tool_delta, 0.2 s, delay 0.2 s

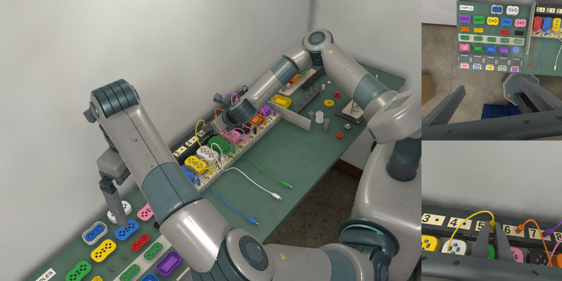R -93 1182 1266, -54 70 47, 66 0 75, 11. L -197 742 589, 0 100 0, 48 0 88, 128. Base. Camera 1264, -5 70 71, 100 7 0

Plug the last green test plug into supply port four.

R499500500500500500513 L501500500500500500500 B500500500
